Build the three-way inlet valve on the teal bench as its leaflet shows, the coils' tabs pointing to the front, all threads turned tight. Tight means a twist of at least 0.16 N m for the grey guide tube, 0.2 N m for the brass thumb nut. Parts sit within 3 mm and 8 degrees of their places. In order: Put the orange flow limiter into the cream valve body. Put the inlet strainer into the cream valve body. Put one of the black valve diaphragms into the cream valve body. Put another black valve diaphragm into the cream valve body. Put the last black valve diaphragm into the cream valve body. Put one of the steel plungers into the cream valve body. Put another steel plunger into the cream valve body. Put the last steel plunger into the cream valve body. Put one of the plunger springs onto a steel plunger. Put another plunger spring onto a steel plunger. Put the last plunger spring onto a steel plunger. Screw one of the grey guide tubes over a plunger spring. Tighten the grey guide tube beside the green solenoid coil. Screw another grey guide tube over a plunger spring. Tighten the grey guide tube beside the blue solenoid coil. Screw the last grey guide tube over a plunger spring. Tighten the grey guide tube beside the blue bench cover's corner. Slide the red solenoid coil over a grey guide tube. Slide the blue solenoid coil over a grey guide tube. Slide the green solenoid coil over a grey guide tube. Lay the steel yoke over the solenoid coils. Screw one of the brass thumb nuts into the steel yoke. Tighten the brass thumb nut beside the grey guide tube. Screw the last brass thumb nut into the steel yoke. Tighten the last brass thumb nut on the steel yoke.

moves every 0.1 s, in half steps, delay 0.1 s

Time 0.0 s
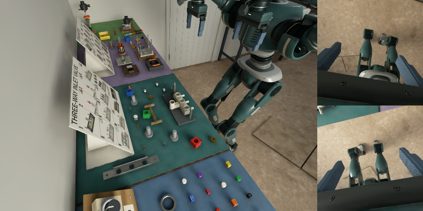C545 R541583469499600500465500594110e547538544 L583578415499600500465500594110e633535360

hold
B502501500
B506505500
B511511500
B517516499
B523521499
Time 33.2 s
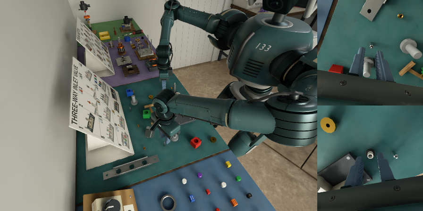C545 R499646431500600500501500600028e513566501 L497643340499600499438500578022e557563301

R500500500
hold
R500502500500500500496
R500512500
R498524500500500502500
R498526500
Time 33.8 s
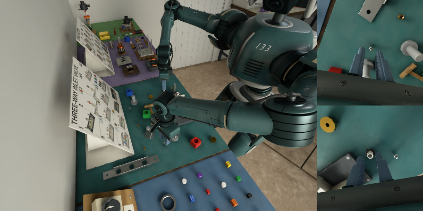C545 R499647431500600499501501600024e513567501 L497643340499600499438500578022e557563301

R500520500
R502512500
hold
hold
R500500500500500500486
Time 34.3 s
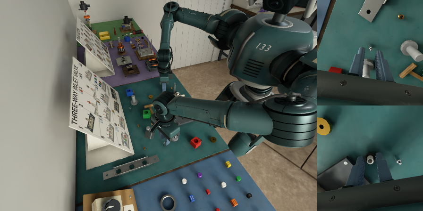C545 R499651431499600499501501600024e512569500 L497643340499600499438500578022e557563301

hold
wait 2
R500500500500500500497
hold
hold
R496480483500498500500
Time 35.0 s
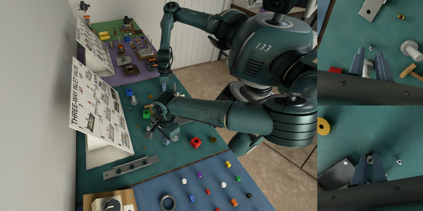C545 R499651431499600499501501600012e512569500 L497643340499600499438500578022e557563301

R495460465500492500500e487478476
R490450438500480500500e476466452
R493452418500468500500
R510454411500464500500
R534454412500464500500
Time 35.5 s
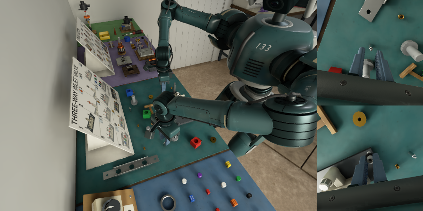C545 R499640415499600499482500598012e506562486 L497643340499600499438500578022e557563301

R562456428500466500500
R582462445500468500500e491470446
R589480456498472500500e493476449
R582500463498476500500
R554522477500484498500
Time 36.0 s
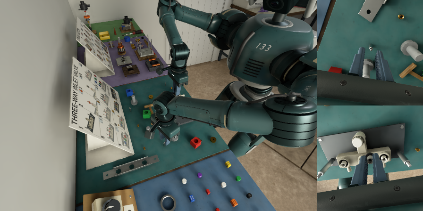C545 R519633401499600499456500590012e503556471 L497643340499600499438500578022e557563301

R523534491500494498500
R506526499
hold
hold
hold
R500508500
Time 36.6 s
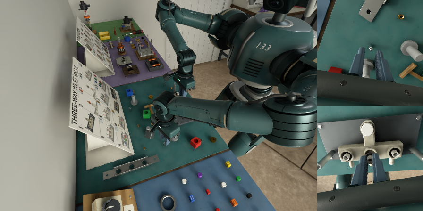C545 R522638400499600499453500588012e502559468 L497643340499600499438500578022e557563301

R500518500
R500520500
R500518500
R498514500
R500510500
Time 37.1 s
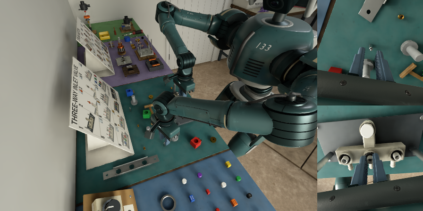C545 R522642399499600499453500588012e501561467 L497643340499600499438500578022e557563301

R500506500
hold
hold
R500500500
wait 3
R500500500500500500512 L499518504500498500496
L499536506
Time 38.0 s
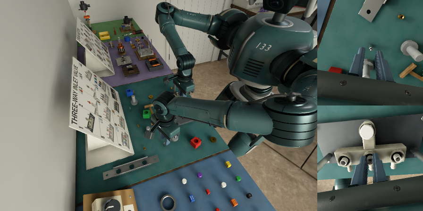C545 R522642399499600499453500588012e501561467 L497643340499600500438500578022e557564301

L499544504
L500534500
L500520500
hold
hold
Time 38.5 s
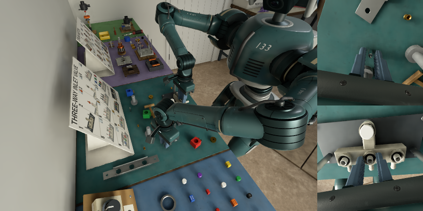C545 R522642399499600499453500588024e501561467 L497652341499600500437500578018e555568302

L500500500500500500489
hold
hold
hold
hold
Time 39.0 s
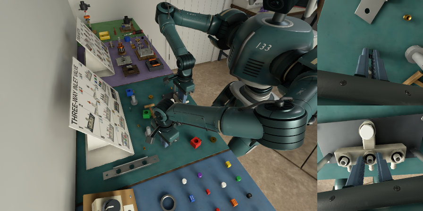C545 R522642399499600499453500588024e501561467 L497652341499600500437500578007e555568302

L502500500500500500497
hold
L500500500
hold
R498496500
R496472499
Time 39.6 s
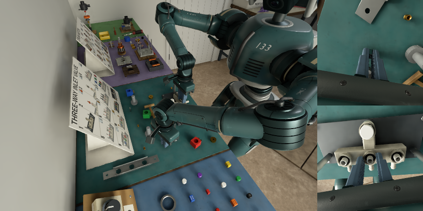C545 R522642399499600499453500588024e501561467 L497652341499600500437500578007e556568302

R484450498500502500500
R447452491500514500500
R405470483500526500497
R382492480500532500500e499502494
R374508478500532500500
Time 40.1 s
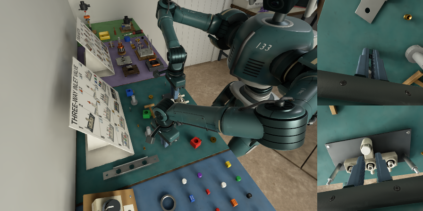C545 R505633396500600499467501595021e502559469 L497652341499600499437500578007e556568302

R374514478500532500500
R373518480500534500500
R375520485500538502500
R376524489502546502500
R385528496502554502500
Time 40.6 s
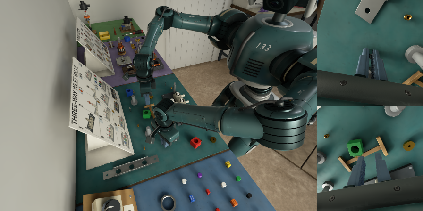C545 R472637392500600499500501600021e500566460 L497652341499600499437500578007e556568302

R399528502500558502500
R425522506500548502500
R449516503500532502500 L500496502
R474508500500516502500 L500480514500504500500
R492504499500506502500 L500462530500510500500
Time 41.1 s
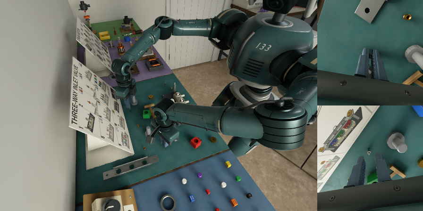C545 R455642392500600499535501594021e500572451 L497650342499600500438500578007e555567302

R500500500 L501452553500522500500
L505454569500532500500
L515458583500536500500
L530460589500534500500e483470536
L548464587500530500500e490466531
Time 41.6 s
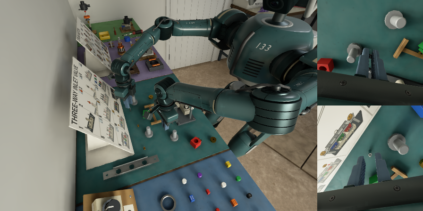C545 R454642392499600499536501593021e500572451 L500639360499600500460500592007e552561309

L565470584500526500500
L576472581500522498500
L578474579500522498500
L576484575500522500500
L569496568500522500500
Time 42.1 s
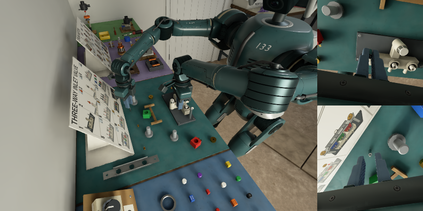C545 R455642392499600499536501593021e500572451 L519632381499600499481500598007e550554316

L548514549e486496530
L525530526e487508520
L507526507e493510507
Le498504502
hold
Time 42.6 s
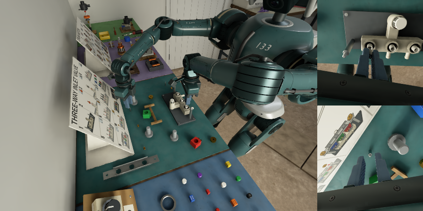C545 R454642392499600499536501593021e500572451 L525636388499600500486500599007e547554321

hold
L500508498500502500500
L500516498
L500520498
L500518500
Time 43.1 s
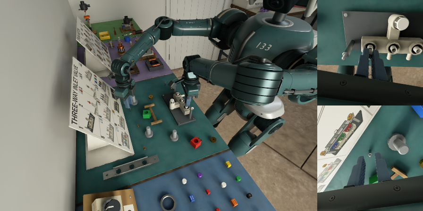C545 R455642392499600499536501593021e500572451 L525639388499600500487500599007e547556321

L500514500
L500510500
hold
L500502500
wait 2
R500520498500500500497 L500502500500500500511
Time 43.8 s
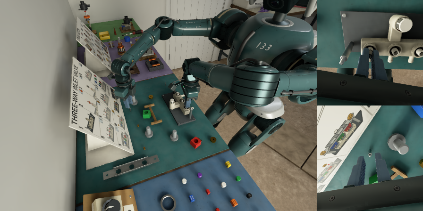C545 R455642392499600499536501593021e500572451 L525641388499600500487500599007e546557321

R500538498
R500542498
R500534500
R500520500
hold
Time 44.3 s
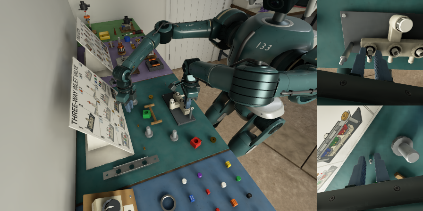C545 R455650392500600499536501593018e500577450 L525641388499600500487500599018e546557321

hold
R500498502500500500489
hold
R500500500
hold
hold
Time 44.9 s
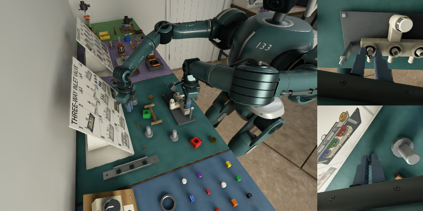C545 R454650392499600499536501593007e500577450 L525641388499600500487500599018e546557321

R500500500500500500497
hold
hold
L497476495
L490454486500498500500
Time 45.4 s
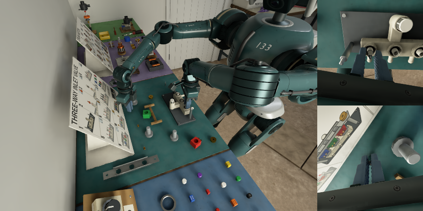C545 R455650392499600499535501593007e500577450 L525640388499600500487500599018e547556321

L471448462500486500500
L450458435500472500504
L435472416500464500500
R502498498 L431484412500462500500e526498459
R516480498500494500500e499478508 L434488406500462500500e523502463
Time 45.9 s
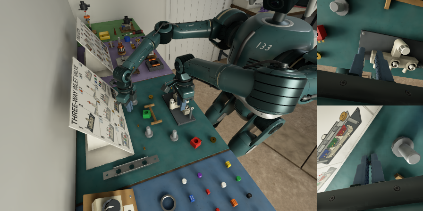C545 R455650392499600499535501593007e500577450 L513630371499600500464500593022e553553311

R535460499500482500500 L443486403500460500500e525500463
R567446495500458500500 L460484398500452500500
R598446495500438500500 L478484394500442500500
R617450500500438500500 L497484403498442500500
R622458507500448500500 L510486415498450500500
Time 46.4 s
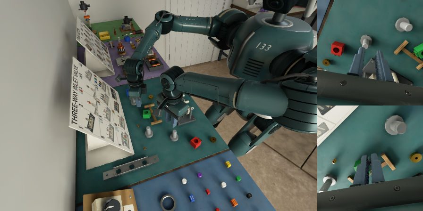C545 R474638391499600499499501600007e500565460 L504626345500600500427500568022e562553299

R625468513500458498500 L510488439500462500500
R625472517502464498500e511464538 L508492459500474500500
R624474521500466498500e511470526 L503496480
R626478522500468498500e509474519
R618488520500470498500e507482511 L500500500
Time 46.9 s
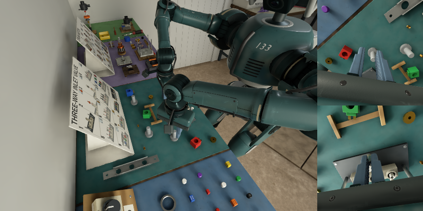C545 R506631397499600499466500594007e503557469 L506624335500600500415500552022e568552294

R603500516500472498500e504488501
R567518511500482498500
R536530505 L500500500
R512524502
hold
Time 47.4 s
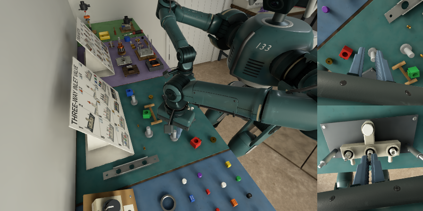C545 R522635399499600499453500588007e503557468 L506624335500600499415500552022e568552294

hold
hold
R500508500 L500500500500498500500
R500516500
R500520500
R500518500
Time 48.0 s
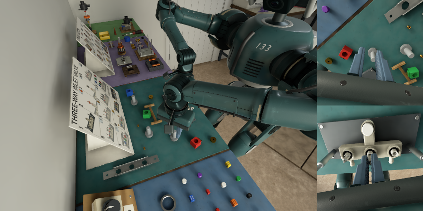C545 R522637399500600499453500588007e502559468 L506624335500600499414500552022e568552294

R500514500
R500510500
hold
hold
R500502500500500500511 L480516501500494500500
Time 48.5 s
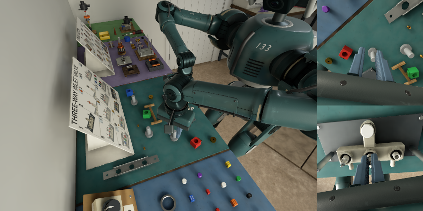C545 R522640399500600499454500589007e502560468 L506624335499600499414500552022e568552294

L457534504500486500500e466512526
L438550508500480500500
R500496500 L428556508500476500500
R498470502 L426560508500474500500
R491446505 L424560508500474502500
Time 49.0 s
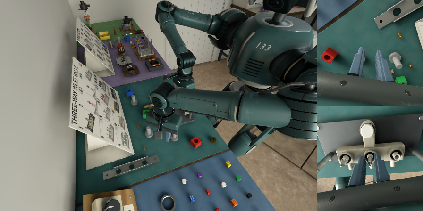C545 R522639399500600499453500589018e502559468 L492635336500600499407500538022e555560304

R469446522500508500500 L430554507500478502500
R444464541502518500504 L437548505500480502500
R426492554500524500500 L453536506500484500500
R423516562500524500500e517514567 L469524504500490500500
R431530573500526500500e521518568 L486512500
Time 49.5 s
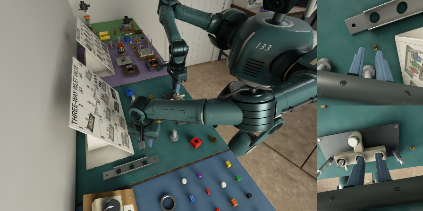C545 R509631408500600499465501594022e506558483 L477647338500600499402500521022e546571316

R444532583502528500500 L494504499500498502500
R469532593500530502500
R493530598500528502500
R509528596500526500500
R512524586502524500500
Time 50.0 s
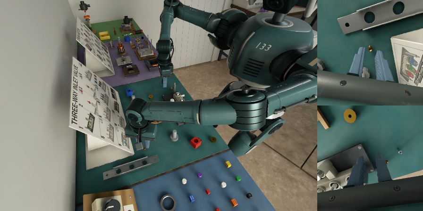C545 R500639431499600499489501599022e516565505 L476648338499600499402499520022e546572316

R511520566502518500500
R508512544500512500500
R505506523
hold
hold
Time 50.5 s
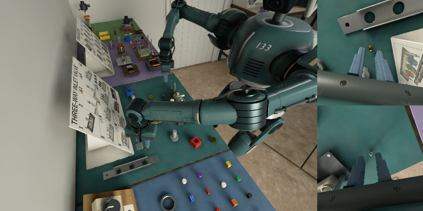C545 R502642444499600499502501600022e524569514 L476647338499600499402499520022e546572316

hold
hold
R498518500502500500496
R498536500e488502488
R500542500
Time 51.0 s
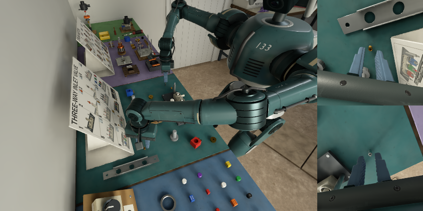C545 R502645444499600500501500600018e522569513 L476647338499600499402499520022e546572316

R500534500
R502520500
hold
hold
R500500500500500500489
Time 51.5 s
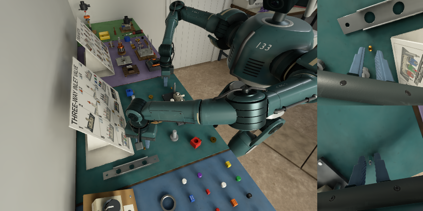C545 R502651444499600500501500600018e521570512 L476648338499600499402499520022e546572316

hold
hold
hold
hold
R500500500500500500497
hold
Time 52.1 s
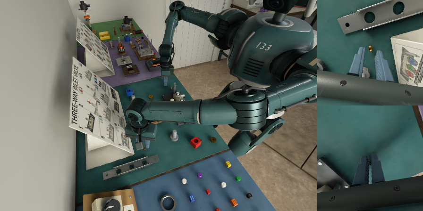C545 R502651444499600500502500600007e521570512 L476648338499600499402499520022e546572316

hold
R496482485500498500500
R490462468500494500500
R482454443500482500500
R480456425500470500500
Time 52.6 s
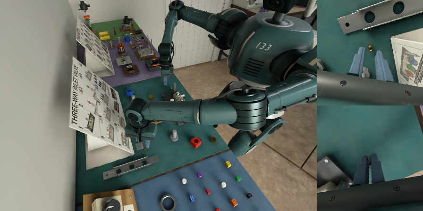C545 R501646439499600500498500600007e518567507 L476647338499600499402499520022e546572316

R492456412500464500500
R512456413500464500500
R541456425500466500500
R565458436498466500500
R576472450498468500500
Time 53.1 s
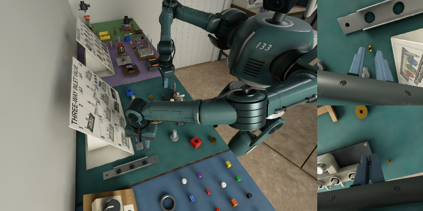C545 R504634419499600500468499595007e508561490 L476648338499600499402499520022e546572316

R570488461500474500500
R548510476500484498500e489492466
R526526487
R508522497
hold
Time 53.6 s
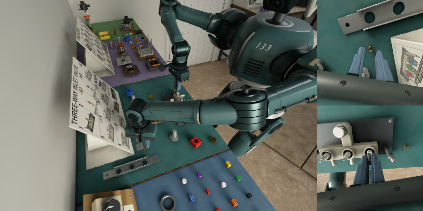C545 R517635412500600500453500588007e505560483 L476648338499600499402499520022e546572316

hold
R500500500
R500502500
R500508500
R502516500
R502518500
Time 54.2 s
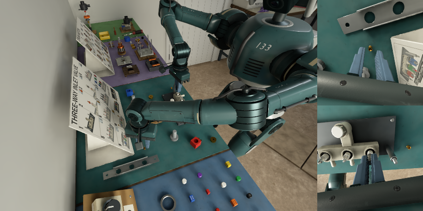C545 R517636412500600500453500588007e505561483 L476647338499600499402499520022e546572316

R500518500500500502500
R498514500
R500510500
hold
hold
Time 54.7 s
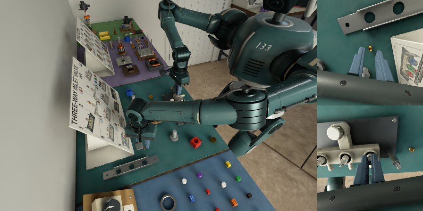C545 R517640412499600500453500588007e504562482 L476647338499600499402499520022e546572316

R500502500500500500511 L500514500500500500496
L500528498
R500502500 L500534498
L498526500
L500514502
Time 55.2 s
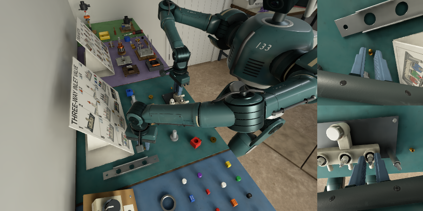C545 R517640412499600500453500588018e504562482 L476653337499600499402500520018e545575317

L500504500
hold
L500500500500500500490
hold
hold
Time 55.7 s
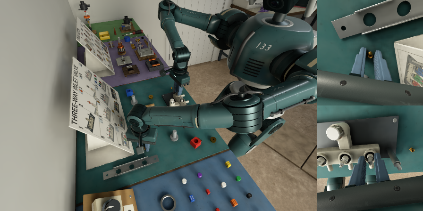C545 R517640412499600500453500588018e504562482 L476654337499600499402499520009e545576317

hold
L500500500500500500497
hold
hold
R498474500 L508472503
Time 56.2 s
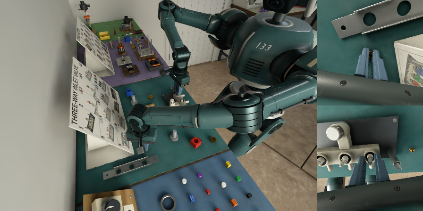C545 R517640412499600500453500588018e504562482 L476654337499600499402499520008e545576317

R494448503500504500500 L521442507500506500500
R470432516500518500500 L550420517500530500500
R441436532500534500504 L580422531500558500500e542426447
R415458547500548500500 L594432553500568500500e542428457
R404480555500556500500 L593450573500562500500
